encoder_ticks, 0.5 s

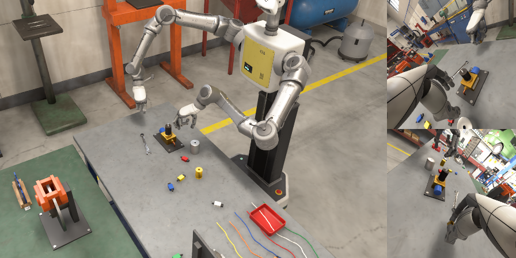R joints 100 52 -146 79 -155 -33 -111, 632 -327 79, 0 0 -100, 40 91 0, 0, tips 18 40 122, 19 62 124, 7 49 68, -12 47 60. L joints 57 37 -71 124 32 -79 66, 555 -12 152, 0 0 -100, -87 50 0, 51, tips 13 -19 134, 25 -86 135, 7 -86 135, -11 -44 70. Torso joints 783. Base. Camera 1363 1169 1299, -46 -63 -63, -82 57 3
3188,2637,386,2942,281,1670,789,0,18,40,122,19,62,124,7,49,68,-12,47,60,2700,2468,1245,3458,2415,1153,2800,51,13,-19,134,25,-86,135,7,-86,135,-11,-44,70,783,0,0,2048

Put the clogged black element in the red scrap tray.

3189,2638,386,2944,281,1671,788,0,22,69,106,25,36,107,7,48,68,-12,47,60,2778,2317,1235,3268,2439,1174,2789,46,13,-18,135,25,-83,135,6,-83,135,-11,-43,72,784,0,0,2048
